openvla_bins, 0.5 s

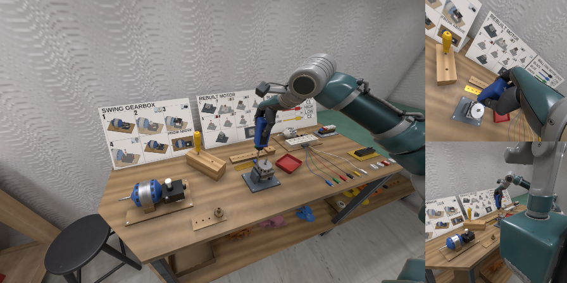R 180 -43 505, 0 81 59, -21 -58 79, 35, tips 22 23 124, 21 74 126, 4 72 126, -13 63 120, -27 67 109. Base. Head -9 36. Camera 1362, 0 -81 -59

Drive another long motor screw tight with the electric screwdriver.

129 125 124 128 78 92 53 125 128 129 128 127 128 128 129 128 128 126 128 128 128 128 128 128 128 128 128
